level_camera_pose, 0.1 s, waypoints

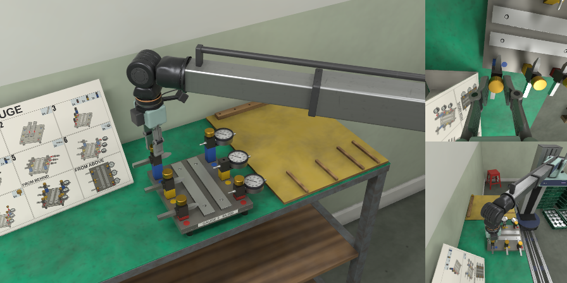R -171 779 1018, 0 100 0, 60 0 -80, 24. Base. Camera 926, -2 60 80, 100 3 0
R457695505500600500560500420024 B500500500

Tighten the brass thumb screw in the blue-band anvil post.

R457694505500600500516500401000
